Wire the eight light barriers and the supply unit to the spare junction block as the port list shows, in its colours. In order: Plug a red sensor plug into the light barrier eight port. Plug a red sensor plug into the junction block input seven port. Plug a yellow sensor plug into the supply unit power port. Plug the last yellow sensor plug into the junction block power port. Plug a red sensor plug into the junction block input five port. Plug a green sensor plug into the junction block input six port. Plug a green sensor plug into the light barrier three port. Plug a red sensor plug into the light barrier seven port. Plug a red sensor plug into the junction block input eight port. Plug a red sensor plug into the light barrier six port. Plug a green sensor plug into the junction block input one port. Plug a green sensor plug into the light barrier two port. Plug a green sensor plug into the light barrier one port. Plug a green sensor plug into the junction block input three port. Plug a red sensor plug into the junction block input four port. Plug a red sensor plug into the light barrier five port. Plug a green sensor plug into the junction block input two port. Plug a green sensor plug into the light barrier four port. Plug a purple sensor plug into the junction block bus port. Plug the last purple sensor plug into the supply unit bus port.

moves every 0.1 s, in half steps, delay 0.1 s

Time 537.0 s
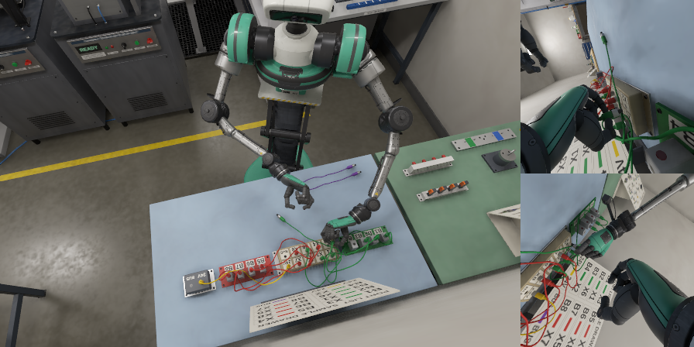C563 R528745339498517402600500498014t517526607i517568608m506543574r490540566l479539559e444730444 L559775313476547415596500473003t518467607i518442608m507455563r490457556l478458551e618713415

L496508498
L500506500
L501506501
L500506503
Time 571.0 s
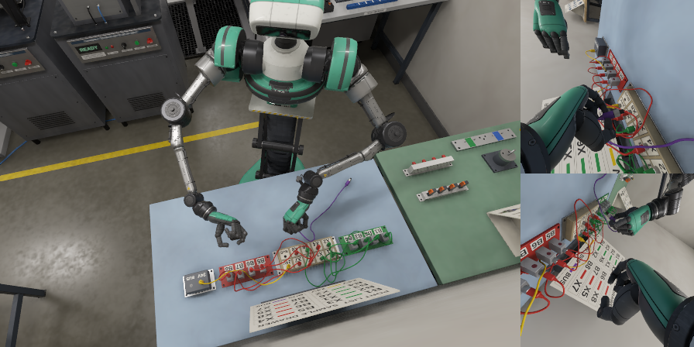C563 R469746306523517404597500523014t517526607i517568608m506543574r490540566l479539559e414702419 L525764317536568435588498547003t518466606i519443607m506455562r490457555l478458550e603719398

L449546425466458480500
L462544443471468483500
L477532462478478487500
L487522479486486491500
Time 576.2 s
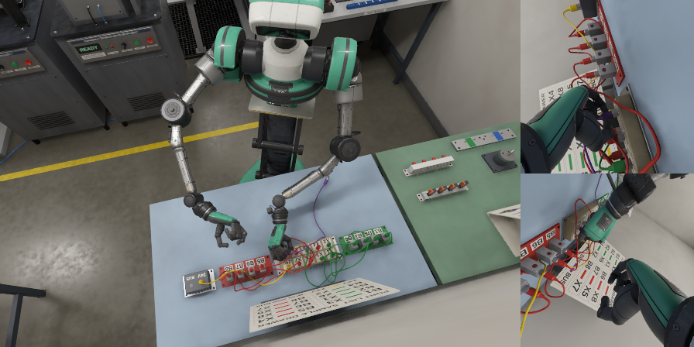C563 R469746306523517404597499524014t517526607i517568608m506543574r490540566l479539559e414702419 L518781303558547434572508569002t516465605i519442608m506455563r490457556l478458551e574730397

L500496500506500495500i505521486
L500496500507500493500t503486492i503515490m500501503r500501502l500501501
L500498500508500491500t502498498i501501497m500502507r500502506l501502505
Lt501506500i499491499m500500508r500501506l501503506
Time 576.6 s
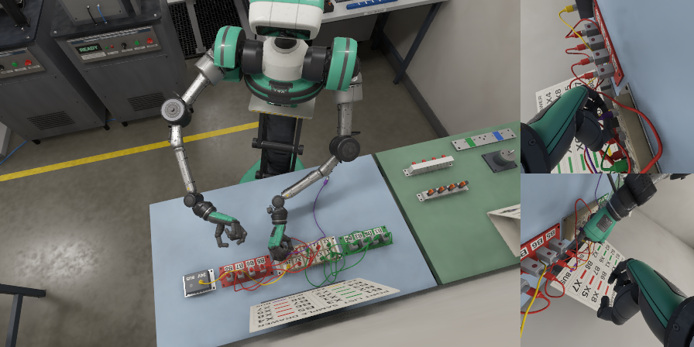C563 R469746306523517404597499523014t517526607i517568608m506543574r490540566l479539559e414702419 L518781303560547436572502569002t517465605i519441608m506456566r490458558l478459553e573729396

L500496503503500497500t500508501i498490500m500501508r500502508l501502506
L499490501t500509502i498491500m500500505r500501505
L501482501503502500500i499496500r500501503
L507466510507506505500t500501500i500500501m500500501r500500501l500500501
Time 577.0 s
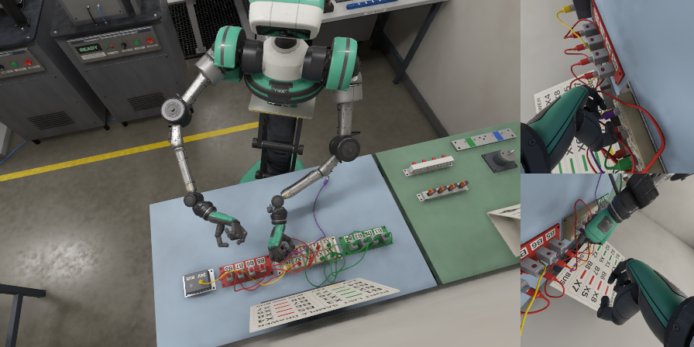C563 R469746306523517404597499524014t517526607i517568608m506543574r490540566l479539559e414702419 L518779303561547436573500569016t517474607i517431607m506456574r490460565l479461558e574729396

L516452524512512511500t500501500i500499501l500500501
L527444543523520517500t499501500i500499500
L541442560533530522500e628460511
L551444578541538525500e643440519
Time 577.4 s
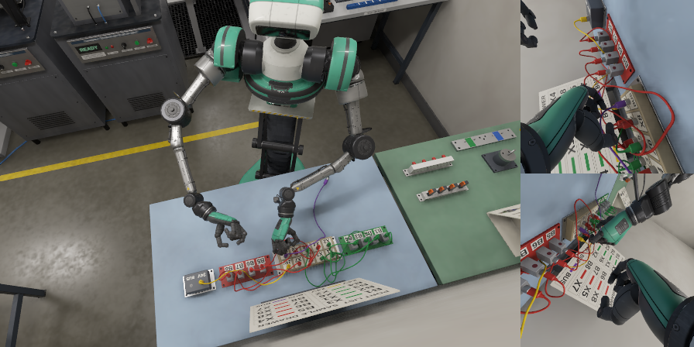C563 R469746306523517404597499524014t517526607i517568608m506543574r490540566l479539559e414702419 L522768312546562436582499558017t517475607i517430608m506457574r490460566l479461559e593724397

L556448590547542525500e640422528
L557458594551542524500
L557468594553542520500
L557480597553540514500
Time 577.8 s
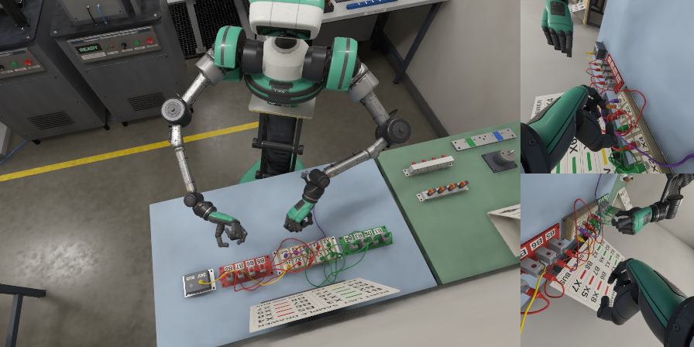C563 R469746306523517404597500524014t517526607i517568608m506543574r490540566l479539559e414702419 L533761331517586452595498530017t517476607i517430608m506457574r490460566l479461559e619708404

L557488597553540511500
L558498598556542509500
L560506600558542505500
L557518599559544500500
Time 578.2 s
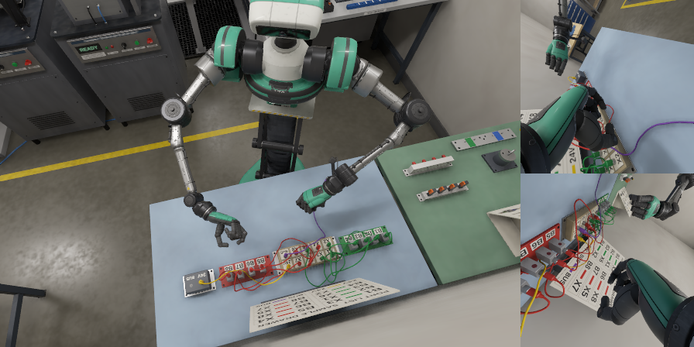C563 R469746306523517404597499524014t517526607i517568608m506543574r490540566l479539559e414702419 L544760353502599484600498500017t517476607i517430608m506457574r490460566l479461559e629698412

L555530598560544495500
L551546594559544491500
L548560586556544485500
L540570572552540483500
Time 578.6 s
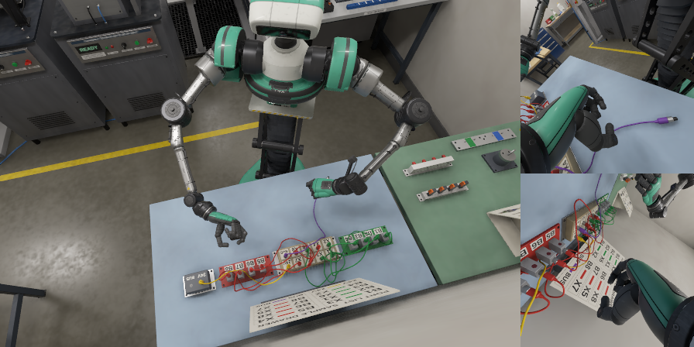C563 R469746306523517404597500523014t517526607i517568608m506543574r490540566l479539559e414702419 L555768373508597522595499468017t517476607i517430608m506457574r490460566l479461559e627701410

L531572556545536481500
L521562538535528485500
L510544523522520488500
L505524512512510492500
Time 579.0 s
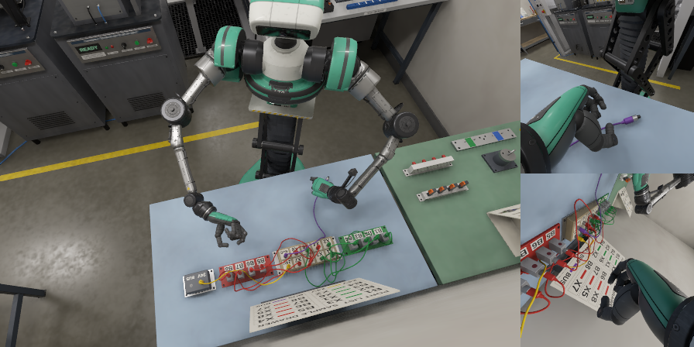C563 R469746306523517404597500523014t517526607i517568608m506543574r490540566l479539559e414702419 L560780382524588542586501450017t517476607i517430608m506457574r490460566l479461559e618710405

hold
hold
hold
L507508510
L513520521500498500500
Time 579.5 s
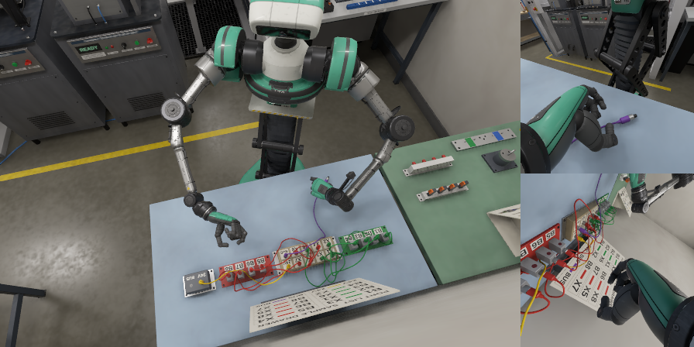C563 R469746306523517404597500523014t517526607i517568608m506543574r490540566l479539559e414702419 L560781383526586543586500448017t517476607i517430608m506457574r490460566l479461559e618711405

L522534534
L526540538500498500500
L522542531
L512538519
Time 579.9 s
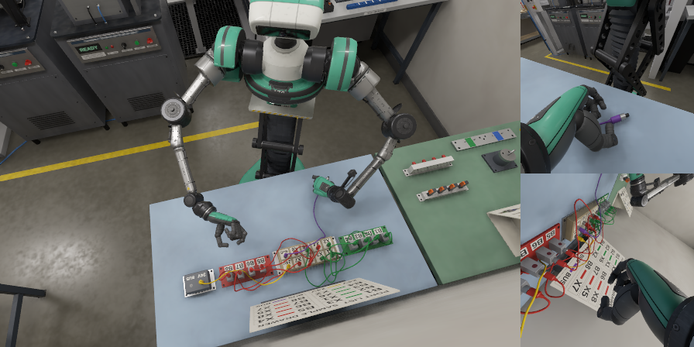C563 R469746306523517404597499524014t517526607i517568608m506543574r490540566l479539559e414702419 L565789390526586544586500449017t517476607i517430608m506457574r490460566l479461559e621711409

L504530507e496504498
L501520501
L499510499
hold
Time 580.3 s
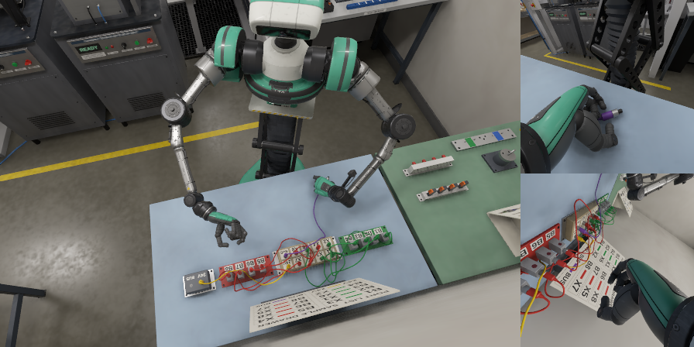C563 R469746306523517404597499524014t517526607i517568608m506543574r490540566l479539559e414702419 L566794391526586544586500450017t518476606i517430607m506457574r490460566l479461559e620712408

Lt499500500
Lt499497500i500502501
Lt499495500i500504501
hold
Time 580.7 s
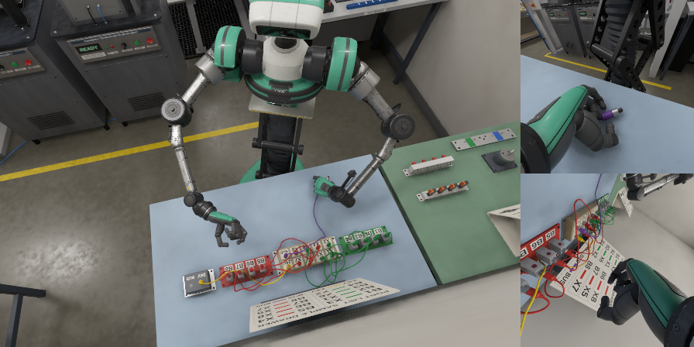C563 R469746306523517404597500523014t517526607i517568608m506543574r490540566l479539559e414702419 L566794391525586543586500449016t518475606i517431607m506457574r490460566l479461559e620712408

Lt500497500i500505500
Lt500498500i500505500
L503504500500498500500
Lt500498500i501504500
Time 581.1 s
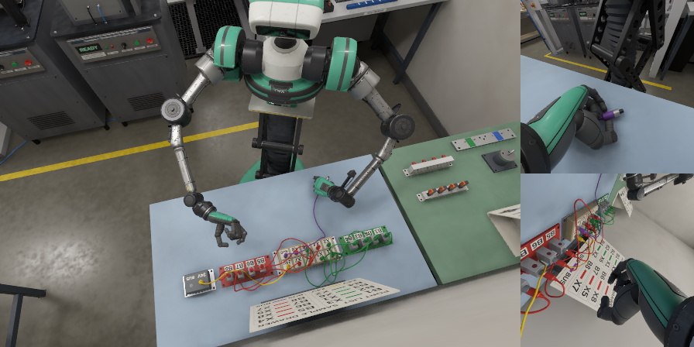C563 R469746306523517404597499523014t517526607i517568608m506543574r490540566l479539559e414702419 L565794391525586543586500450009t518471606i518437607m506457574r490460566l479461559e620712408

Lt499497500i500504500
Li500504500
Lt499497501i500504501
Lt499499500i500501500
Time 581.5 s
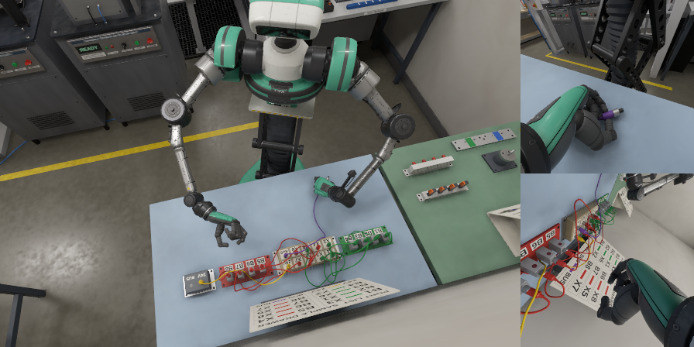C563 R469746306523517404597499524014t517526607i517568608m506543574r490540566l479539559e414702419 L566794391525587544587500450005t518468606i518441607m506457574r490460566l479461559e620712408

Lt500493497i501506497m500500498r500500498l500499498
Lt501488494i502511494m500500497r500500497l501500497
Lt501487494i502512494m500500497l501500497
Lm500500497r500500497l501499498
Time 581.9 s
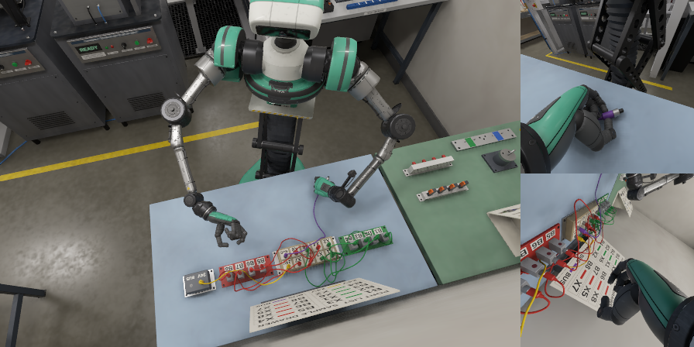C563 R469746306523517404597499524014t517526607i517568608m506543574r490540566l479539559e414702419 L566794391525587544587500450002t518466605i518442607m506457572r490460564l479461557e620712408

Lt501488494i502512494m500500497r500500497l501500498
Lm500500497l500500498
Lm500500497r500500497l500500498
hold
Lm500500497r500499497l500499498
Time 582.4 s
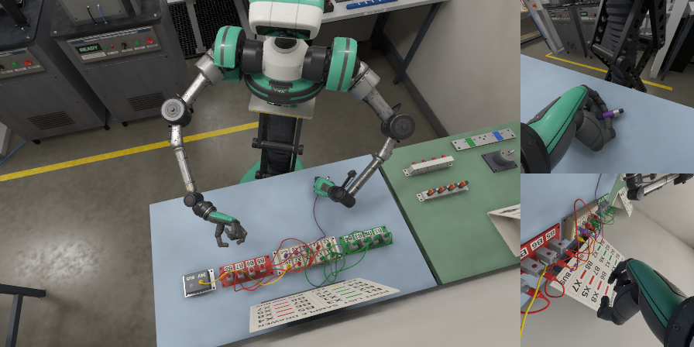C563 R469746306523517404597499523014t517526607i517568608m506543574r490540566l479539559e414702419 L566794391525587544587500450002t518466605i519442607m506457566r490460559l479460553e620712408

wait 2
Lm500499498r499499499l500499499
L501498501
L501494501
L501484501t501490496i502510495m500499499r500499499l500499499
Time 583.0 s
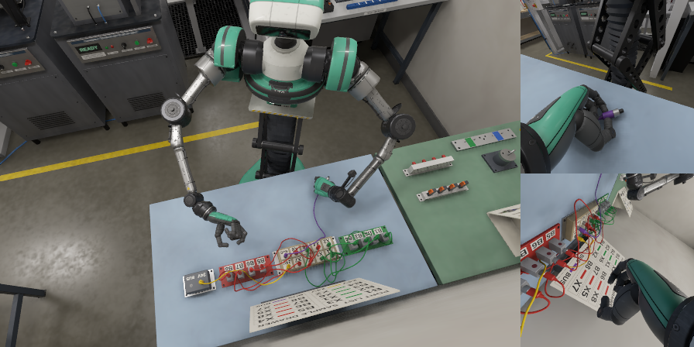C563 R469746306523517404597499524014t517526607i517568608m506543574r490540566l479539559e414702419 L566794391525586544587500450002t518466605i518442607m506456563r490458557l478459552e620712409

L500472500t500494498i501507497
L500458500t500496498i501506497r500499499
L500450500i501506497
L500456500
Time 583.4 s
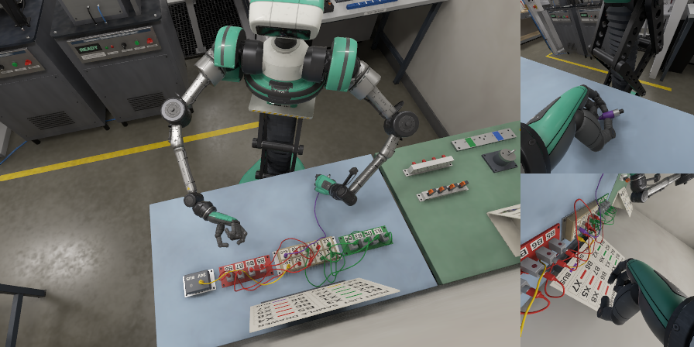C563 R469746306523517404597499524014t517526607i517568608m506543574r490540566l479539559e414702419 L566786391525587543587500450003t518466606i518442608m506455563r490457556l478458551e623709409

L500468500
L500484500
L500494500
hold
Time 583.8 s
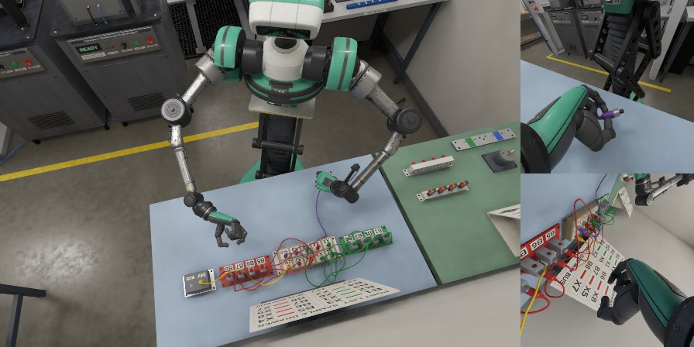C563 R469746306523517404597499523014t517526607i517568608m506543574r490540566l479539559e414702419 L566782391525586544587500450003t518466606i518442608m506455562r490457556l478458551e624707410

hold
L500488500
L500472500
L500448500
L500430500
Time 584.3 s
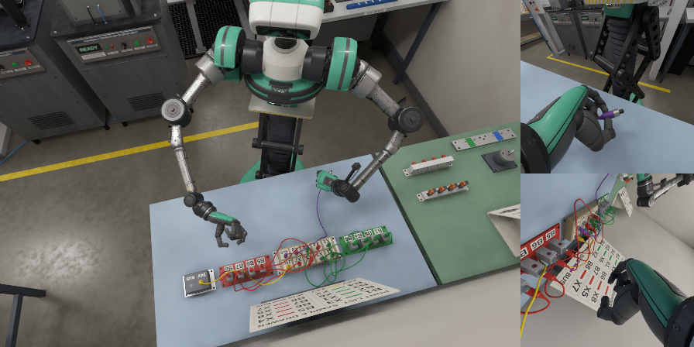C563 R469746306523517404597499524014t517526607i517568608m506543574r490540566l479539559e414702419 L566776391525586544587500450003t518466606i518442608m506455562r490457556l478458551e626705411

L500422500
L500424500t501494497i502508496
L500440500t501493497i502509495
L500460500t501491496i502510494
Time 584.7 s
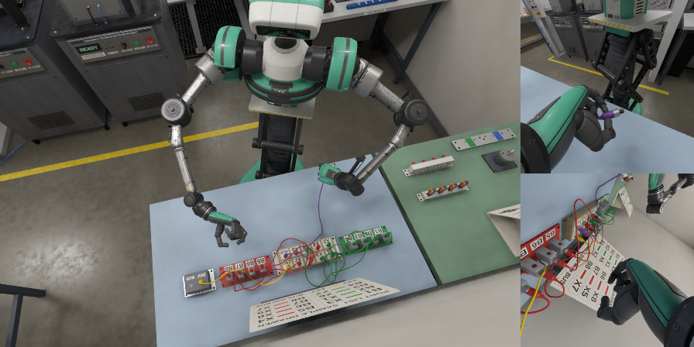C563 R469746306523517404597499524014t517526607i517568608m506543574r490540566l479539559e414702419 L566761391525587543587500450003t518466606i519442608m506455562r490457556l478458551e629699412

L500480500t501492497i501509495
Lt501495498i500506497
hold
hold
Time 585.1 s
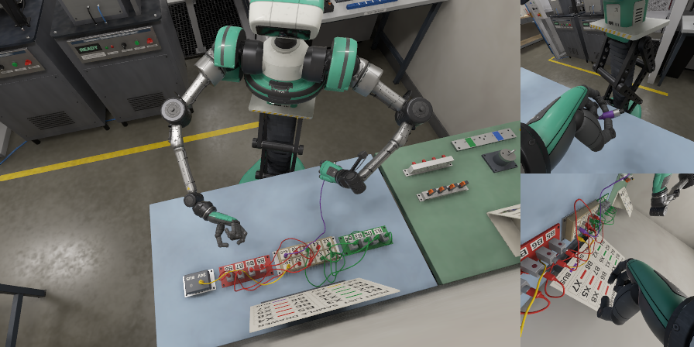C563 R469746306523517404597499524014t517526607i517568608m506543574r490540566l479539559e414702419 L566759391525586543587500450003t518466606i519442608m506455562r490457556l478458551e629699412

hold
hold
hold
hold
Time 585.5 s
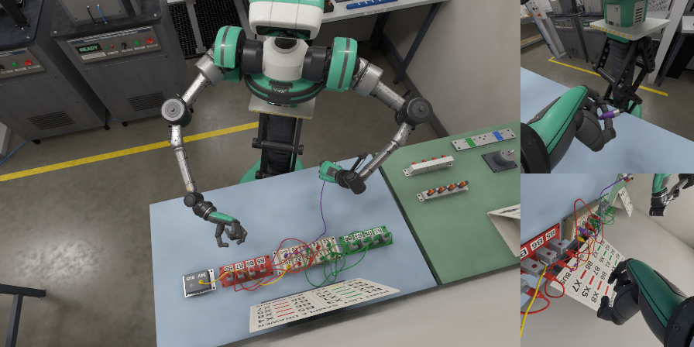C563 R469746306523517404597499524014t517526607i517568608m506543574r490540566l479539559e414702419 L566759391525586544587500450003t518466606i519442608m506455562r490457556l478458551e629699412

B501497500
B505490500
B509480500
B513471500
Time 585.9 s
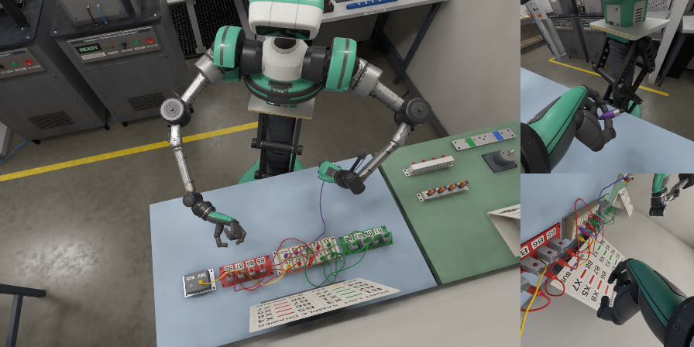C563 R466745305523517404597500523014t517526607i517568608m506543574r490540566l479539559e410702418 L563759390525587543587500450003t518466606i519442608m506455562r490457556l478458551e625699411

B517462500
B521455500
B524448500
B527443500
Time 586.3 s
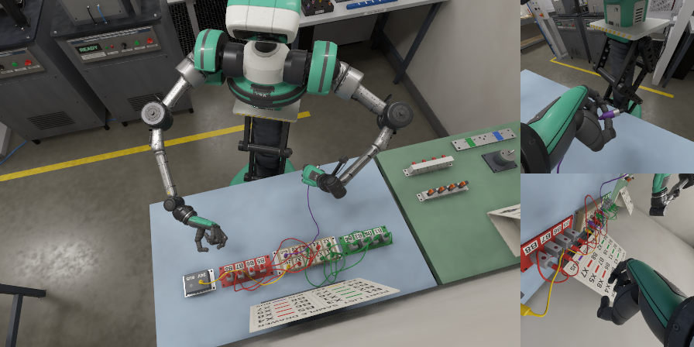C563 R445746300523517404597500523014t517526607i517568608m506543574r490540566l479539559e391702414 L543759386525586544587500450003t518466606i519442608m506455562r490457556l478458551e606699407

B529438501
B529436501
B530435500
B530436500
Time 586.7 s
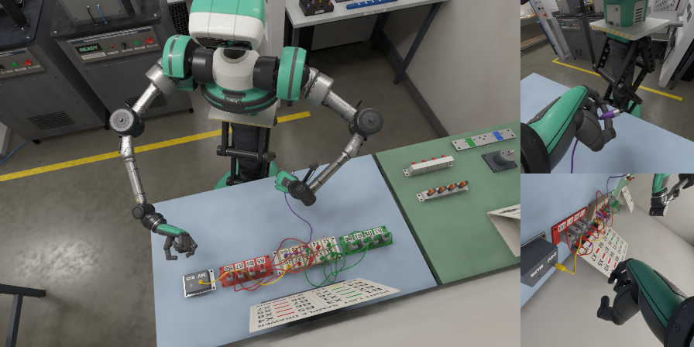C563 R417746293523517404597499524014t517526607i517568608m506543574r490540566l479539559e363702407 L514759379525586544587500450003t518466606i519442608m506455562r490457556l478458551e578699400

B529438500
B527441500
B525446500
B522452500
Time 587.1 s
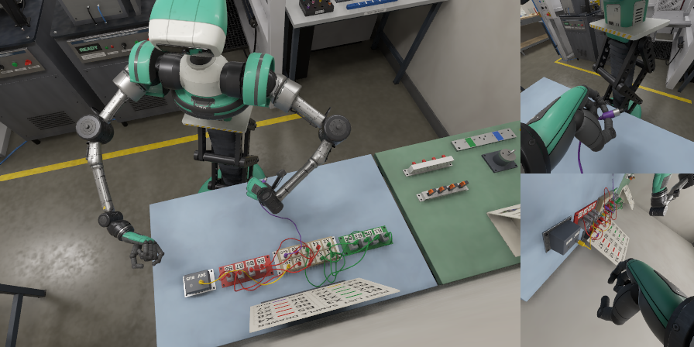C563 R391746286523517404597499524014t517526607i517568608m506543574r490540566l479539559e337702400 L488759372525586544587500450003t518466606i519442608m506455562r490457556l478458551e551699393

B518460500
B514468500
B510478500
B506487500
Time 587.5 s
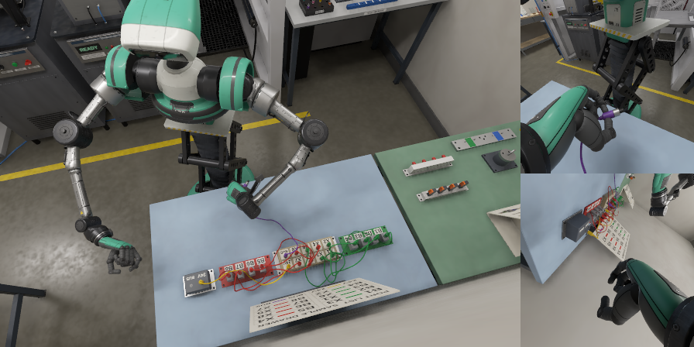C563 R376746283524517404597499524014t517526607i517568608m506543574r490540566l479539559e322702397 L473759369526586544587500450003t518466606i519442608m506455562r490457556l478458551e537699390

hold
hold
hold
hold
